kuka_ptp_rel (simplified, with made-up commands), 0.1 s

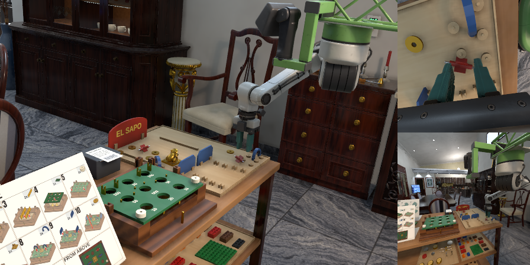R joints 73 93 -124 133 69 -64 -21, 675 -125 73, -3 1 -100, -100 8 3, 34. Torso joints 478. Base. Camera -3 1368 720, 48 -80 -35, -84 -54 8

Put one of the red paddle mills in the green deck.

PTP_REL {A1 -0.68, A2 0.47, A3 -0.14, A4 -0.20, A5 0.79, A6 0.22, A7 -3.99}
